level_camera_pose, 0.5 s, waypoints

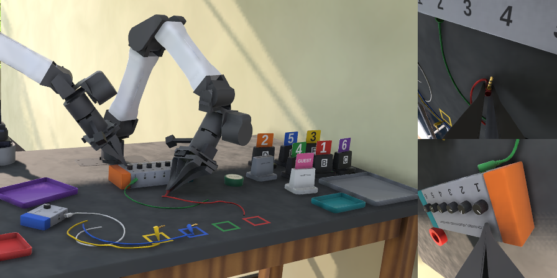R -179 384 1342, 57 79 23, -71 61 -35, 0. L -56 413 1264, -39 80 -46, 77 56 32, 7. Camera 434, 2 22 97, 100 -8 0
R455596585557579523429561465000 L486603566461580454577556532007

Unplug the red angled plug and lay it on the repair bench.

L495565565488569428552566555002
